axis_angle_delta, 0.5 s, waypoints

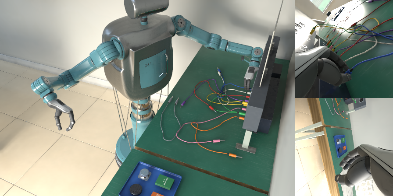R 181 -595 225, 35 -39 -85, 74 67 -1, 25, tips 15 27 124, 21 67 125, 4 67 125. L 460 507 48, 10 -1 -100, -34 94 -4, 7, tips 15 -35 124, 21 -58 125, 4 -57 125. Base. Camera 1164 -872 1114, -62 49 -62, 65 76 -4

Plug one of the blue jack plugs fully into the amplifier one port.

right position: 0.0 0.0 0.0; gripper: 2.5; thumb: 0.0 0.0 0.0; index: 0.0 0.1 0.0; middle: 0.0 0.0 0.0
left position: 0.8 0.1 0.0; rotation: 0.97 0.24 -0.01 15.0; gripper: 0.0; thumb: 0.2 -2.1 -0.8; index: -0.1 1.4 -0.6; middle: 0.0 0.8 -0.4
base: 0.0 0.0 0.0
